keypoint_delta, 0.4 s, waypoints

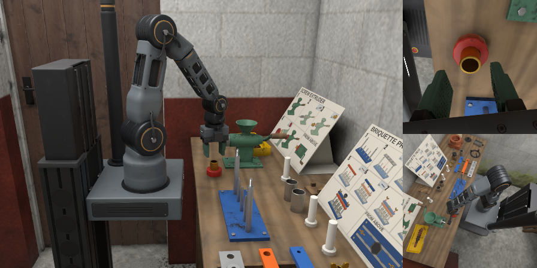R 52 469 1165, 1 100 0, 95 -1 33, 50. Base. Camera 1366, 0 32 95, 100 -1 0

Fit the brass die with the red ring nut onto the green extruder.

R501540498505501501494501497 B500500500
